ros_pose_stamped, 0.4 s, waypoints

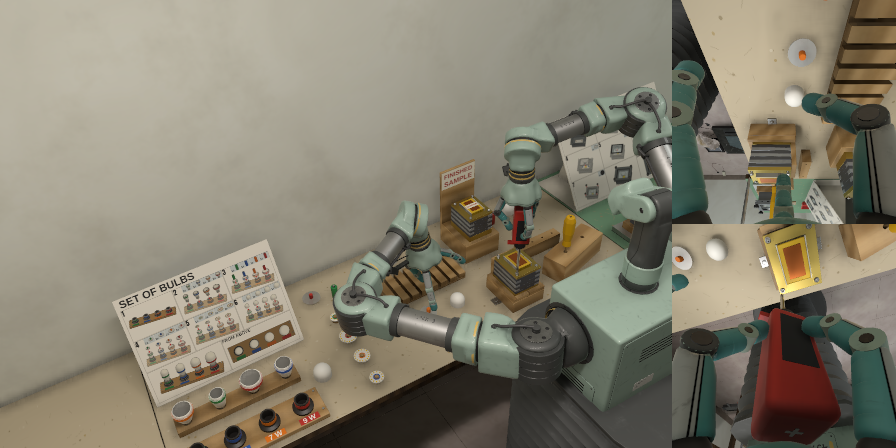R 416 -54 286, -4 -2 -100, -73 -68 4, 39, tips 0 -23 145, 24 13 146, -28 14 146. L 484 164 159, 0 -21 -98, 87 48 -11, 121, tips 0 27 146, 71 -41 147, -83 -48 140. Base. Camera -520 794 1344, 72 -28 -63, -44 -89 -12
right_pose: {position: {x: 0.4158, y: -0.0543, z: 0.2862}, orientation: {x: 0.918, y: -0.397, z: -0.017, w: 0.016}}
right_gripper: {position: 0.0388}
right_thumb: {thumb_x: 0.0000, thumb_y: -0.0232, thumb_z: 0.1450}
right_index: {index_x: 0.0244, index_y: 0.0129, index_z: 0.1457}
right_middle: {middle_x: -0.0280, middle_y: 0.0141, middle_z: 0.1458}
left_pose: {position: {x: 0.4844, y: 0.1644, z: 0.1595}, orientation: {x: 0.501, y: 0.859, z: -0.092, w: 0.051}}
left_gripper: {position: 0.1208}
left_thumb: {thumb_x: 0.0000, thumb_y: 0.0271, thumb_z: 0.1465}
left_index: {index_x: 0.0713, index_y: -0.0408, index_z: 0.1468}
left_middle: {middle_x: -0.0827, middle_y: -0.0484, middle_z: 0.1396}
base: {forward: 0.0000, left: 0.0000, turn_left: 0.000}

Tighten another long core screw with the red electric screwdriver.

right_pose: {position: {x: 0.4145, y: -0.0580, z: 0.2863}, orientation: {x: 0.918, y: -0.397, z: -0.017, w: 0.016}}
right_gripper: {position: 0.0235}
right_thumb: {thumb_x: -0.0010, thumb_y: -0.0150, thumb_z: 0.1418}
right_index: {index_x: 0.0004, index_y: 0.0069, index_z: 0.1347}
right_middle: {middle_x: 0.0031, middle_y: 0.0051, middle_z: 0.1309}
left_pose: {position: {x: 0.4842, y: 0.1640, z: 0.1596}, orientation: {x: 0.501, y: 0.859, z: -0.092, w: 0.051}}
left_gripper: {position: 0.1205}
left_thumb: {thumb_x: 0.0000, thumb_y: 0.0269, thumb_z: 0.1464}
left_index: {index_x: 0.0709, index_y: -0.0412, index_z: 0.1468}
left_middle: {middle_x: -0.0832, middle_y: -0.0485, middle_z: 0.1394}
base: {forward: 0.0000, left: -0.0001, turn_left: -0.001}
